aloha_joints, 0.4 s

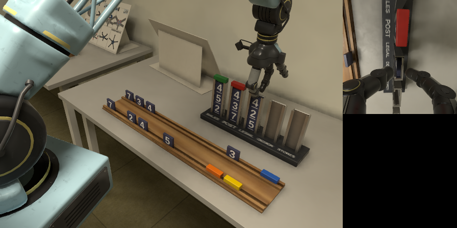R joints 23 45 2 88 -1 42 -3, 784 -281 198, 9 -2 -100, 94 -32 9, 21, tips 0 -23 176, 30 122 159, 0 21 178, -30 123 158. Torso joints 547. Camera -118 -383 678, 74 36 -56, 43 -90 0
[0.396, 0.790, 0.031, 1.533, -0.012, 0.725, -0.044, 0.14, 0.000, -0.023, 0.176, 0.030, 0.122, 0.159, 0.000, 0.021, 0.178, -0.030, 0.123, 0.158, 0.547]

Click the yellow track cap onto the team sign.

[0.424, 0.726, 0.051, 1.608, -0.028, 0.715, -0.046, 0.22, 0.000, -0.030, 0.176, 0.030, 0.125, 0.157, 0.000, 0.027, 0.178, -0.030, 0.124, 0.157, 0.546]
